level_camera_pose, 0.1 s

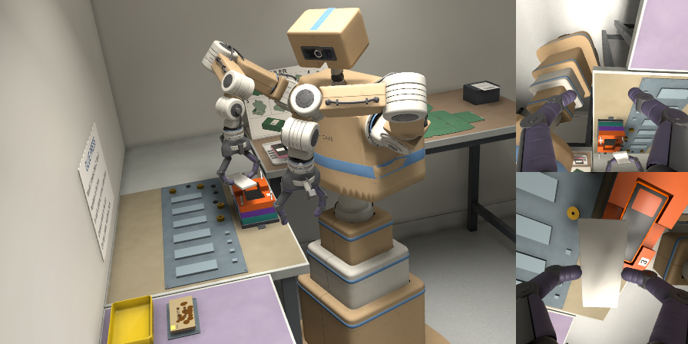R -137 673 1533, 0 100 -1, 87 0 48, 46, tips 0 -32 131, 0 30 131. L 27 628 1185, -7 97 24, -96 0 -27, 68, tips 0 43 146, 0 -42 147. Base. Camera 810, -5 39 92, 99 12 0
R466668633500600499587500548046t500500500i500500500 L507657546493597524404500473068t500500500i500500500 B500500500

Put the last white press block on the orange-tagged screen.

R466668633500600499587500548031t500503499i500495499 L507657546493597524404499473069t500501500 B497522434
